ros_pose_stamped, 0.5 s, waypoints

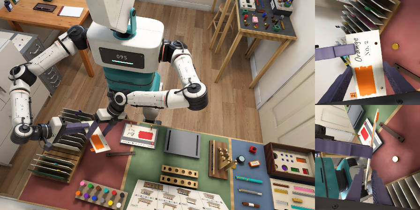R 417 -135 192, -52 56 -65, 43 -48 -76, 20. L 438 -75 179, 43 -49 -76, -51 56 -65, 79. Base. Camera 743 226 1032, -53 -4 -85, -16 99 5
right_pose: {position: {x: 0.4166, y: -0.1352, z: 0.1923}, orientation: {x: -0.846, y: -0.328, z: 0.153, w: 0.392}}
right_gripper: {position: 0.0203}
left_pose: {position: {x: 0.4379, y: -0.0747, z: 0.1786}, orientation: {x: -0.337, y: 0.876, z: -0.323, w: 0.120}}
left_gripper: {position: 0.0788}
base: {forward: 0.0000, left: 0.0000, turn_left: 0.000}

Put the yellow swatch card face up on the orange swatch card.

right_pose: {position: {x: 0.4473, y: -0.1695, z: 0.2152}, orientation: {x: -0.845, y: -0.351, z: 0.146, w: 0.376}}
left_pose: {position: {x: 0.4327, y: -0.0659, z: 0.1753}, orientation: {x: -0.358, y: 0.873, z: -0.310, w: 0.116}}
left_gripper: {position: 0.0689}
